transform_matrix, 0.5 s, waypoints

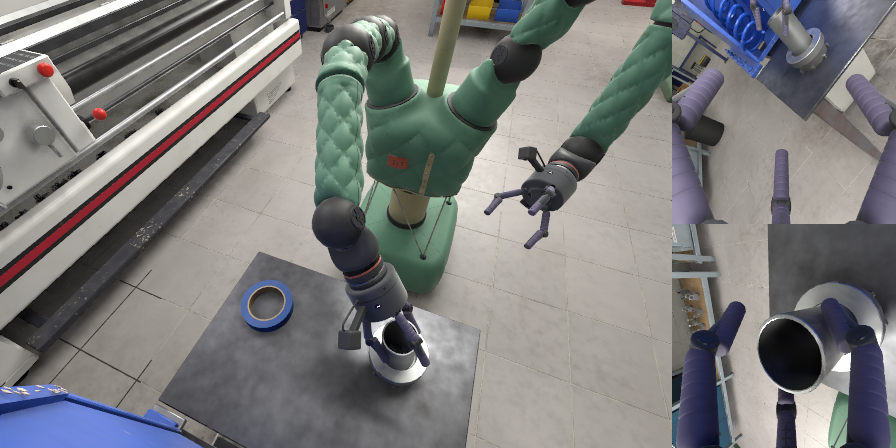R 778 120 127, 28 60 -75, 53 -75 -41, 70. L 489 250 175, 88 -43 -20, -47 -84 -26, 102. Camera 976 88 661, -58 -26 -77, -38 92 -2
right matrix: 0.803 0.527 0.278 0.778 0.280 -0.746 0.604 0.120 0.526 -0.407 -0.747 0.127; gripper: 0.070
left matrix: 0.053 -0.471 0.880 0.489 -0.321 -0.843 -0.432 0.250 0.946 -0.260 -0.196 0.175; gripper: 0.102

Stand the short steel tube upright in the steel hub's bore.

right matrix: 0.684 0.693 0.226 0.767 0.450 -0.645 0.618 0.127 0.574 -0.321 -0.753 0.122; gripper: 0.055
left matrix: 0.052 -0.471 0.880 0.489 -0.321 -0.843 -0.432 0.250 0.946 -0.261 -0.195 0.175
